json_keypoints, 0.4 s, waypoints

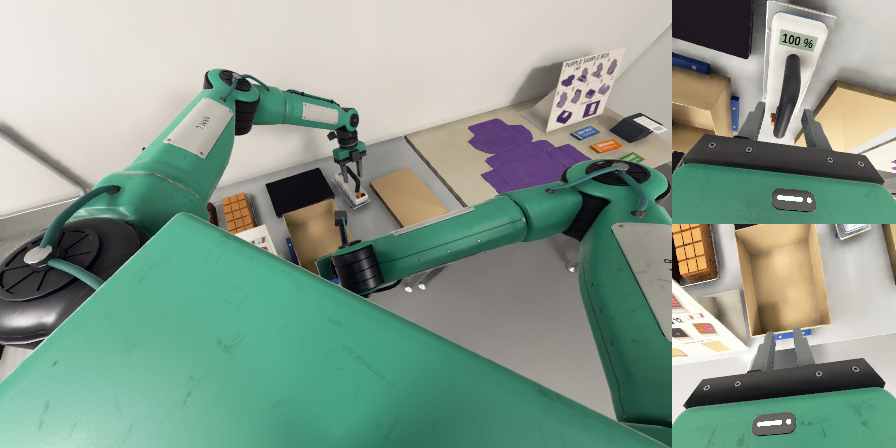R 318 134 211, 31 36 -88, 75 -66 -1, 26. L 689 240 108, -20 -29 -93, 84 -55 -1, 52. Base. Camera 119 32 745, 47 23 -85, 44 -90 0
{"right": {"points": [280.3, 90.5, 316.3, 300.9, 149.0, 211.1, 335.0, 118.7, 210.8]}, "left": {"points": [713.2, 275.7, 220.4, 718.8, 220.7, 107.9, 658.8, 260.2, 108.6]}, "base": [0.0, 0.0, 0.000]}

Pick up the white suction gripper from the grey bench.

{"right": {"points": [280.1, 90.5, 316.3, 300.7, 149.0, 211.1, 334.8, 118.7, 210.8]}, "left": {"points": [713.3, 276.1, 216.1, 719.2, 221.3, 103.6, 659.3, 260.8, 104.2]}}
